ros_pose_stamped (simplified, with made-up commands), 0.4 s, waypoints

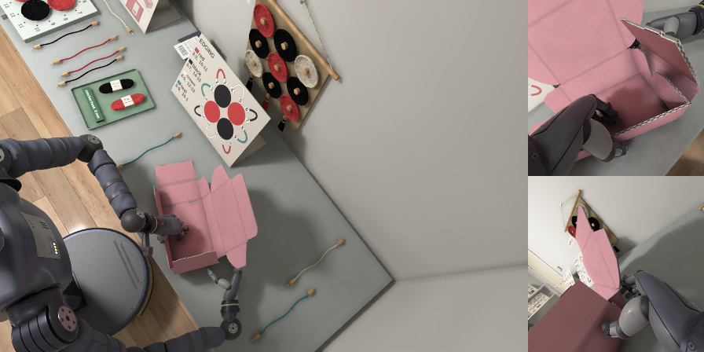R 511 -250 870, -19 97 -13, 98 20 5, 70, tips 14 10 125, 21 102 125, 4 87 125, -12 84 122, -28 84 109. L 411 -98 818, -7 -20 -98, -98 18 3, 39, tips 14 -17 124, 21 -65 126, 4 -75 123, -12 -65 120, -27 -68 109. Camera 382 -348 2169, 31 21 -93, 85 -49 17
right_pose: {position: {x: 0.5108, y: -0.2504, z: 0.8698}, orientation: {x: -0.464, y: -0.592, z: -0.432, w: 0.497}}
right_gripper: {position: 0.0702}
right_thumb: {thumb_x: 0.0141, thumb_y: 0.0096, thumb_z: 0.1246}
right_index: {index_x: 0.0211, index_y: 0.1024, index_z: 0.1253}
right_middle: {middle_x: 0.0037, middle_y: 0.0873, middle_z: 0.1253}
right_ring: {ring_x: -0.0123, ring_y: 0.0838, ring_z: 0.1218}
right_little: {little_x: -0.0278, little_y: 0.0836, little_z: 0.1092}
left_pose: {position: {x: 0.4113, y: -0.0976, z: 0.8184}, orientation: {x: 0.639, y: -0.762, z: 0.055, w: 0.093}}
left_gripper: {position: 0.0386}
left_thumb: {thumb_x: 0.0141, thumb_y: -0.0166, thumb_z: 0.1244}
left_index: {index_x: 0.0213, index_y: -0.0651, index_z: 0.1257}
left_middle: {middle_x: 0.0041, middle_y: -0.0753, middle_z: 0.1228}
left_ring: {ring_x: -0.0118, ring_y: -0.0650, ring_z: 0.1199}
left_little: {little_x: -0.0274, little_y: -0.0685, little_z: 0.1095}

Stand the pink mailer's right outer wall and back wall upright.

right_pose: {position: {x: 0.5072, y: -0.2472, z: 0.8684}, orientation: {x: -0.465, y: -0.591, z: -0.432, w: 0.498}}
right_gripper: {position: 0.0579}
right_thumb: {thumb_x: 0.0160, thumb_y: 0.0257, thumb_z: 0.1226}
right_index: {index_x: 0.0207, index_y: 0.0954, index_z: 0.1273}
right_middle: {middle_x: 0.0036, middle_y: 0.0845, middle_z: 0.1251}
right_ring: {ring_x: -0.0123, ring_y: 0.0917, ring_z: 0.1218}
right_little: {little_x: -0.0278, little_y: 0.0926, little_z: 0.1082}
left_pose: {position: {x: 0.4074, y: -0.0958, z: 0.7994}, orientation: {x: 0.644, y: -0.758, z: 0.040, w: 0.102}}
left_gripper: {position: 0.0379}
left_thumb: {thumb_x: 0.0150, thumb_y: -0.0204, thumb_z: 0.1242}
left_index: {index_x: 0.0207, index_y: -0.0645, index_z: 0.1246}
left_middle: {middle_x: 0.0039, middle_y: -0.0776, middle_z: 0.1253}
left_ring: {ring_x: -0.0127, ring_y: -0.0664, ring_z: 0.1211}
left_little: {little_x: -0.0274, little_y: -0.0683, little_z: 0.1095}
